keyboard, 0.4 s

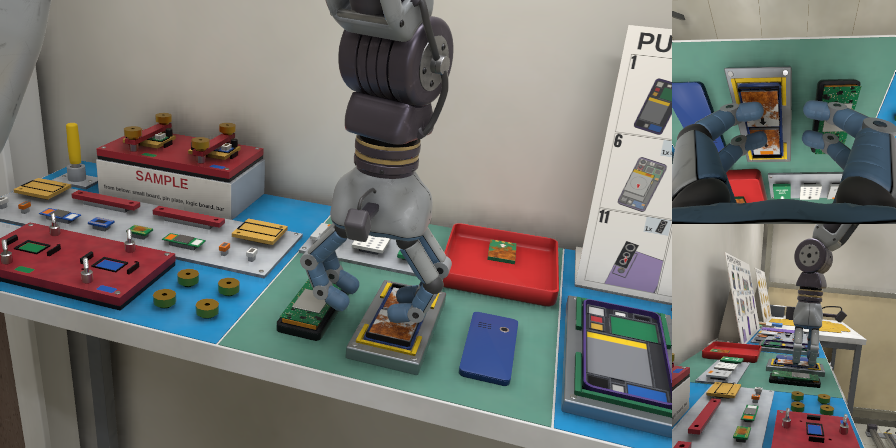R 58 361 607, 0 100 0, -95 0 31, 39, tips 19 -27 130, 18 27 131, -18 28 131, -18 -27 131. Camera 391, 2 41 91, 100 -6 0

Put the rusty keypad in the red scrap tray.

> d17 f11 s11 x1
